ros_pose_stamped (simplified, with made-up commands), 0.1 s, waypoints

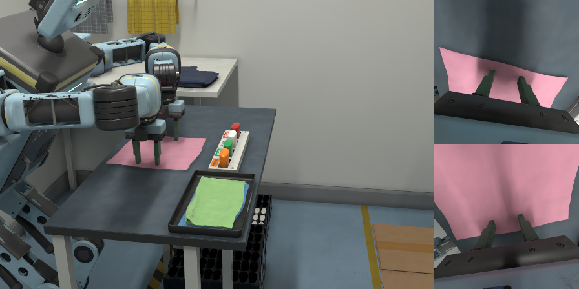R 375 57 15, 1 1 -100, 100 -3 1, 49. L 380 253 14, 0 0 -100, 100 -2 0, 49. Base. Camera 843 -1302 642, -17 91 -38, 98 18 -2
right_pose: {position: {x: 0.3751, y: 0.0566, z: 0.0151}, orientation: {x: -0.719, y: -0.695, z: -0.005, w: 0.001}}
right_gripper: {position: 0.0489}
left_pose: {position: {x: 0.3801, y: 0.2534, z: 0.0136}, orientation: {x: -0.716, y: -0.698, z: 0.002, w: 0.001}}
left_gripper: {position: 0.0490}
base: {forward: 0.0000, left: 0.0000, turn_left: 0.000}

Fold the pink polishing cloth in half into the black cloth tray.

right_pose: {position: {x: 0.3751, y: 0.0566, z: 0.0121}, orientation: {x: -0.715, y: -0.699, z: -0.005, w: 0.001}}
left_pose: {position: {x: 0.3801, y: 0.2534, z: 0.0106}, orientation: {x: -0.715, y: -0.699, z: -0.002, w: 0.001}}
base: {forward: 0.0000, left: -0.0004, turn_left: 0.000}
